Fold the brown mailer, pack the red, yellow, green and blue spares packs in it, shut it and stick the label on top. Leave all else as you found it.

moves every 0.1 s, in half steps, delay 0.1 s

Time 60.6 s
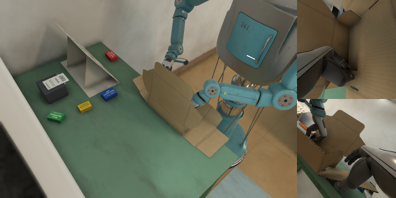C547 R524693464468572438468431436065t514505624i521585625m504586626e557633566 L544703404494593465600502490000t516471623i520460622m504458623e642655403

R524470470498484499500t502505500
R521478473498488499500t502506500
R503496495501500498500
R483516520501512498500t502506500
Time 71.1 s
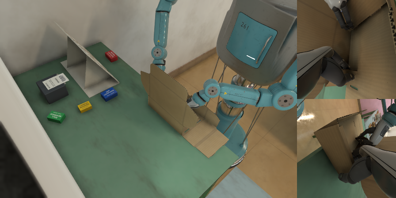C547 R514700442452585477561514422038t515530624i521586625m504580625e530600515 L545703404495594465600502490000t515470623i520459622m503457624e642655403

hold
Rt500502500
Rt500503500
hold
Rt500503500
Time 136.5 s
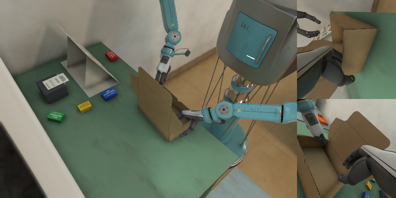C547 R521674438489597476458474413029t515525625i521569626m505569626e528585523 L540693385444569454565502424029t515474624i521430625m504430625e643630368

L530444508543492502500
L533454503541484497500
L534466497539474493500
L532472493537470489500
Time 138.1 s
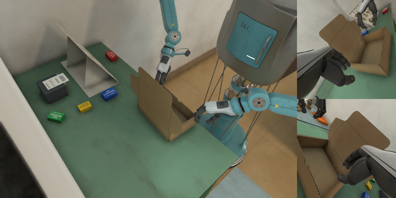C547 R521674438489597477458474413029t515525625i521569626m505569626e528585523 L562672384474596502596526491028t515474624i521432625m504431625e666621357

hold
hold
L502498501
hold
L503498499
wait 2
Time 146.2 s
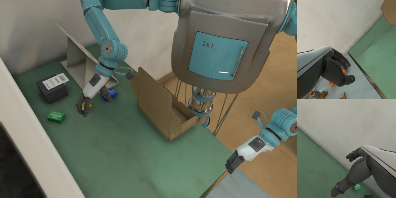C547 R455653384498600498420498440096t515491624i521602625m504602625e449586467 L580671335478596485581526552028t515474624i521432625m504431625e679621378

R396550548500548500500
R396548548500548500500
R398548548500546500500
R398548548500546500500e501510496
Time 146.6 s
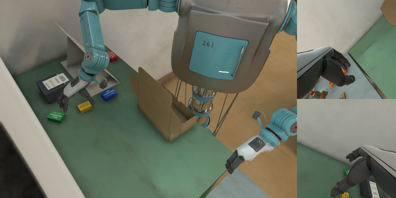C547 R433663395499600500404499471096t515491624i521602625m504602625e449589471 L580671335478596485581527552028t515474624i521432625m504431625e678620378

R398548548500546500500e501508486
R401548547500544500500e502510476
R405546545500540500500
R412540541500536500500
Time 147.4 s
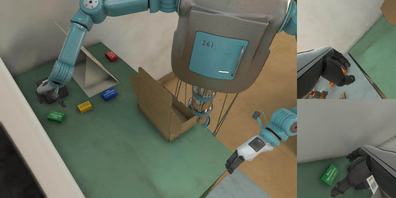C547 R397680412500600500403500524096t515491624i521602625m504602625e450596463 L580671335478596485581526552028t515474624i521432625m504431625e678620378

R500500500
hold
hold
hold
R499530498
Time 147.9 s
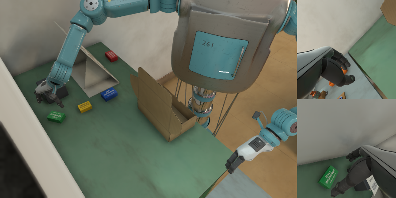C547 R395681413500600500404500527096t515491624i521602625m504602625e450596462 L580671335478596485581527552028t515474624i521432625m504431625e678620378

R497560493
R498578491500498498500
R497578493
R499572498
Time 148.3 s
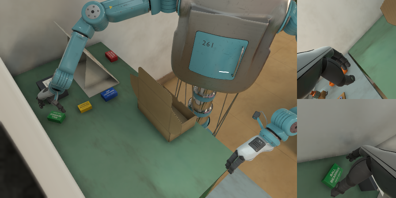C547 R394691412500600500404500526096t515491624i521602625m504602625e452602456 L580671335478596485581526552028t515474624i521432625m504431625e678620378

R500558500500500502500
R500534500
hold
hold
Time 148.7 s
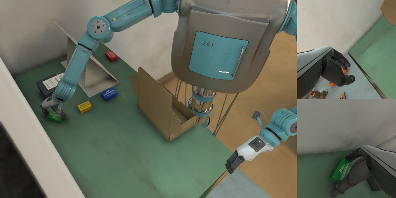C547 R394704412500600500403500526096t515491624i521602625m504602625e457612450 L580671335478596485581526552028t515474624i521432625m504431625e678620378

R500500500
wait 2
Rt500506500i500497500m500494500
hold
Rt500505500i500496500m500494501
Rt500505500i500496500m500494501
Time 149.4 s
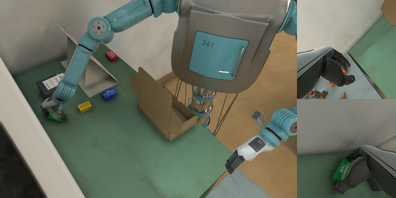C547 R394704412500600500403500526088t515496624i521599626m504598625e457612450 L580671335478596485581527552028t515474624i521432625m504431625e678620378

Rt500506500i500496500m500495500
Ri500496500m500495500
Rt500505500i500497500m500495500
Rt500505500i500496500m500495500
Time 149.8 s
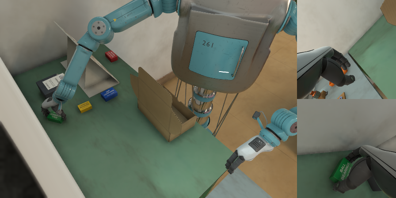C547 R394704412500600500403500526076t515502624i521594626m505591625e457612450 L580671335478596485581526552028t515474624i521432625m504431625e678620378

Rt500505500m500495500
Rt500501500i500496500m500495500
Ri500496500m499500500
hold
Ri500496500
Ri500501500
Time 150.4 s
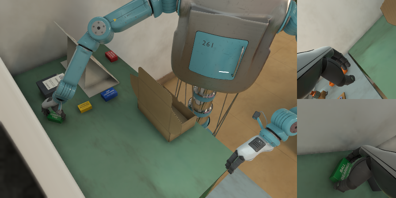C547 R394704412500600500403500526067t515506624i521587626m504588625e457612450 L580671335478596485581527552028t515474624i521432625m504431625e678620378

Rt500507500i500498500m500498499
Rt500514500i500494500m500495499
Rt501518500i500490500m501494500
hold
Rt501516499i500489499m500493499
hold
hold
Rt501517499i499490500
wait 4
R500492500
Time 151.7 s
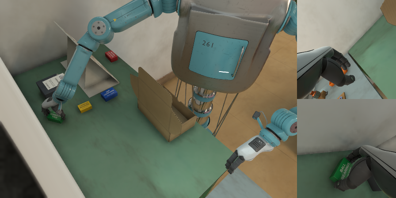C547 R394704412500600500403500526065t515507624i521586625m504587625e457612450 L580671335478596485581526552028t515474624i521432625m504431625e678620378

R500476500
R498462500e484466515
R498454500e482460516
R500452500
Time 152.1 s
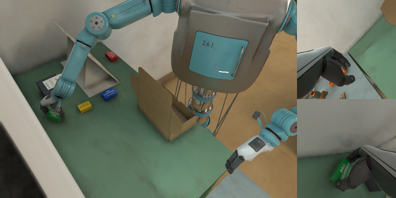C547 R394698412500600500403500526065t515507624i521586625m504587625e455608452 L580671335478596485581527552028t515474624i521432625m504431625e678620378

R500454500
R500454500
R500454500
R500454500
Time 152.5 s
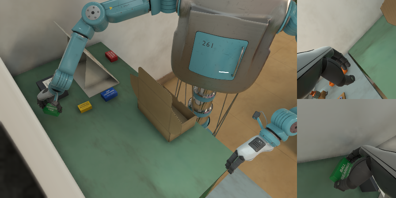C547 R394689412500600500403500526065t515507624i521586625m504587625e452601456 L580671335478596485581526552028t515474624i521432625m504431625e678621378

R500454500
R500454500
R500458500
R500468500
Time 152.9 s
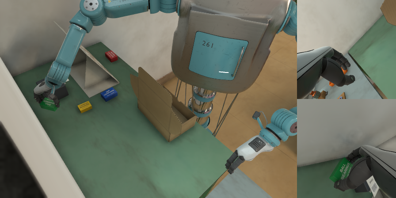C547 R394679412500600500403500526065t515507624i521586625m504587625e450596461 L580671335478596485581527552028t515474624i521432625m504431625e678621378

R500484500
hold
hold
R526488504498486500500
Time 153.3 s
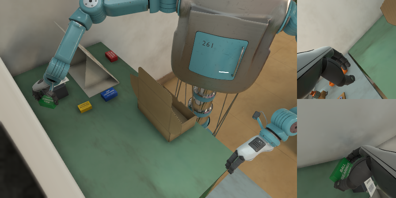C547 R394676412500600500403500526065t515507624i521586625m504587625e450595463 L580671335478596485581526552028t515474624i521432625m504431625e678621378

R553474508497472497500
R581458513495458497500
R600450511495448495500
R612444506496442493500
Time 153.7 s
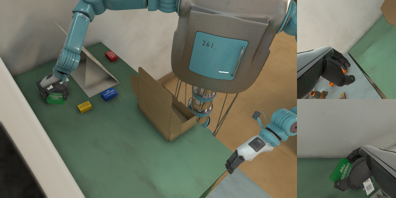C547 R407670413502600498400502503065t515507624i521586625m504587625e449591475 L580671335478596485581527552028t515474624i521432625m504431625e678621378

R615442498497438493500t500517499i500490500
R615440490499436494500
R614442486501436494500
R612442477503436495500
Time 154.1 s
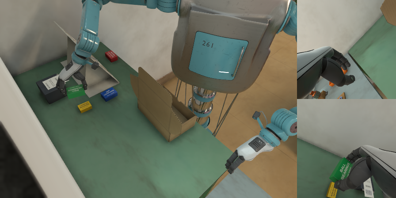C547 R431658412506600498409505460065t515507624i521586626m504587625e452589493 L580671335478596485581527552028t515474624i521432625m504431625e678621378

R608442470505438495500
R601446462507442497500
R594450458509446498500
R575460462508456500500
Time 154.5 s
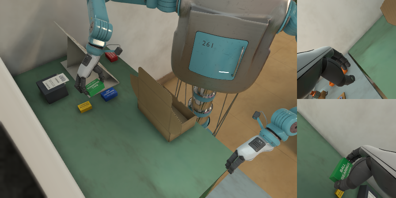C547 R453647406507600505434509426065t515507624i521586626m504587625e452588495 L580671335478596485581526552028t515474624i521432625m504431625e678621378

R554470470506468499500
R528484484504482499500
R510494494
hold
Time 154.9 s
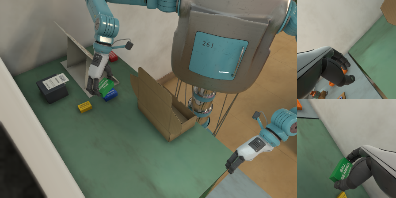C547 R462641401506599511450512414065t515507624i521586626m504587625e450587487 L580671335478596485581526552028t515474624i521432625m504431625e678621378

hold
hold
B496501500
B485503500
B470505500
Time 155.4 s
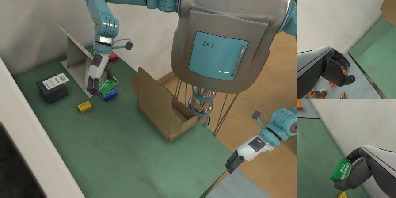C547 R463642401506599511450513414065t515507624i521586626m504587625e451587488 L580671336478596486581526552028t515474624i521432625m504431625e679621378

B457507500
B448509500
B445509500
B448509500
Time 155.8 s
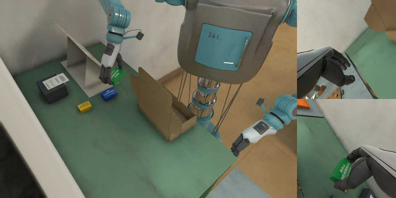C547 R473641419506599511450512414065t515507624i521586626m504587625e459587503 L590671354478596485581526552028t515474624i521432625m504431625e687620393

B456507500
B468505500
B483503501
hold
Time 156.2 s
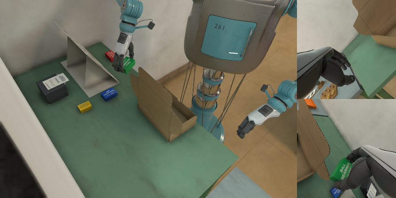C547 R482641436506599510450512414065t515507624i521586626m504587625e469587520 L600671370478596485581527552028t515474624i521432625m504431625e697621411

hold
R499500498
hold
hold
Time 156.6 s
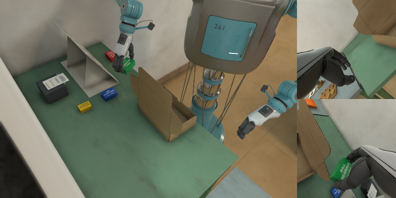C547 R482642434506599511450512414065t515507624i521586626m504587625e470587521 L599671369478596485581526552028t515474624i521432625m504431625e698621412

hold
hold
hold
hold
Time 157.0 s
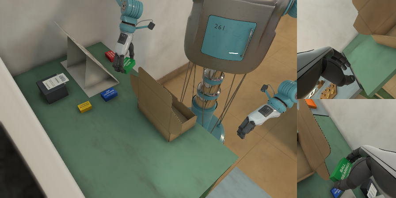C547 R482641435506599511450512414065t515507624i521586626m504587625e470587521 L599671369478596485581526552028t515474624i521432625m504431625e698621412

R513490515513500499500
R528478531526500496500
R547470546539500493500
R563472554547502491500
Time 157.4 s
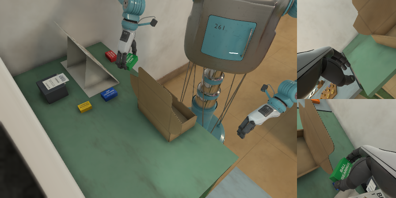C547 R486639440508597522450523416065t515507624i521586626m504587625e469586519 L599671369478596485581526552028t515474624i521432625m504431625e698621412

R584492553551508492500
R597518541544514496500
R592552511522520503500
R578580482497524512500e506514413
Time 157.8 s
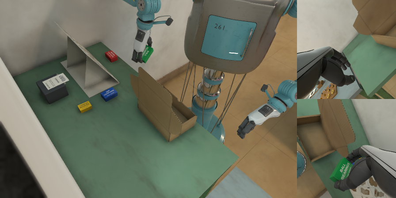C547 R504639450515585550446549432065t515507624i521586626m504587625e468585506 L599671369478596485581526552028t515474624i521432625m504431625e698621412

R561596459476524515500
R545600447465522516500
R536600443459522517500
R531600439457520518500
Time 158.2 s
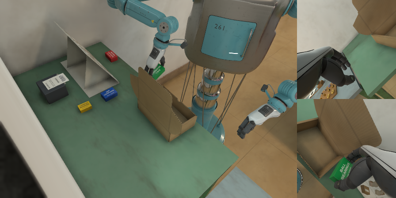C547 R515659440512594532430531435065t515507624i521586626m504587625e471590489 L600671369478596485581526552028t515474624i521432625m504431625e698621412

R525600438457518518500
R520600443459516517500e544576443
R513598462472510512500e538566462
R506596483486504505500e529554480
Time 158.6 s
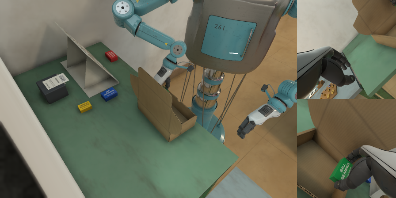C547 R520681427502600504420504440065t515507624i521586626m504587625e478605475 L600671369478596485581526552028t515474624i521432625m504431625e698621412

R499588496493502503500e522546493
R499576498e519538496
R498560500
R498546500
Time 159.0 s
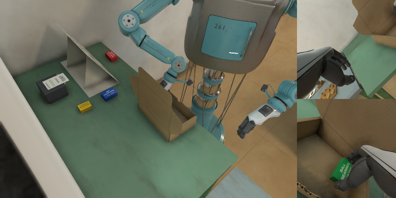C547 R520698426500600500419500441065t515507624i521586626m504587625e484616471 L599671370478596485581526552028t515474624i521432625m504431625e698620412

R498526501
R500508500
hold
R500500500
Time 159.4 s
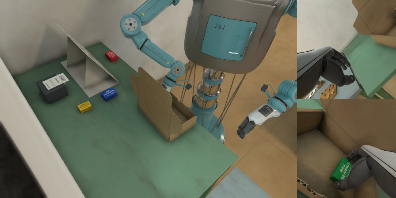C547 R520703426500600500419500441065t515506624i521587626m504587625e485619472 L599671370478596485581527552028t515474624i521432625m504431625e698620412

hold
Rt500508500i500495500m500497500
Rt501500500i500500501m500499500
Rt500499500i500501500m500501500
Rt500499500i500501500m500502500
Rt500498500i500502500m500502500
Rt500498500i500503500m500503500
Rt500492500i500508500m500508500
Rt500490500i500510500m500511500
hold
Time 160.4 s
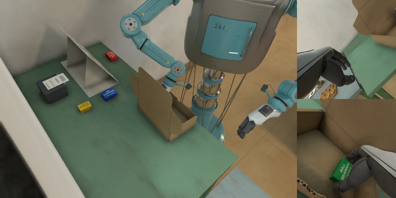C547 R520703426500600500419500441076t515501624i521592626m504592625e485619472 L600671370478596485581526552028t515474624i521432625m504431625e698620412

hold
hold
hold
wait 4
R500486500
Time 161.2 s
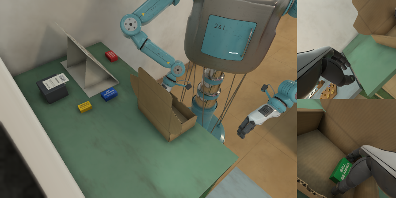C547 R520703426500600500419500441092t515493624i521600626m504600625e485619472 L600671370478596485581526552028t515474624i521432625m504431625e698620412

R500458500
R500428500e479462501
R500404500e475450502
R500404500e479452503
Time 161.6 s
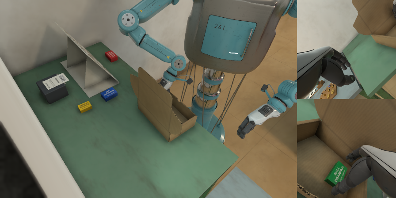C547 R520692426500600499420500441092t515493624i521600626m504601625e483615472 L599671370478596485581526552028t515474624i521432625m504431625e698621412

R500420500i500501499e483460504
R500448500
R500478500
hold
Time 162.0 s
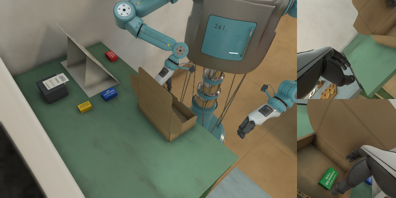C547 R520678426500600499419500441092t515493624i521600625m504601625e479607473 L600671370478596485581527552028t515474624i521432625m504431625e698621412

hold
R492490525510498494500t500502500i500497500m501499500
R483478554519496488500t500507501i500494501m501497500
R474470576525494483500t500502500i500498500m500499500
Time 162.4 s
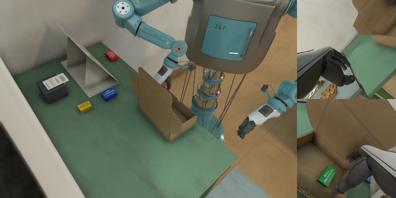C547 R519676429503600504420505440090t515495625i521599625m504600625e478606475 L600671369478596485581526552028t515474624i521432625m504431625e698621412

R467466589531492483500t500507501i500495501m500497500
R454464598536492480500t500498499i500501500m500499500
R441462603540492479500
R422466597539492483500
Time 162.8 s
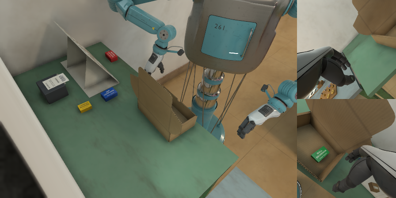C547 R512669449515595527426529440083t515499625i521596626m504598625e470597494 L600671369478596485581527552028t515474624i521432625m504431625e698621412

R405474578536492486500t500499500
R388488547528496494500
R377500518518498502500
R376510487510500511500
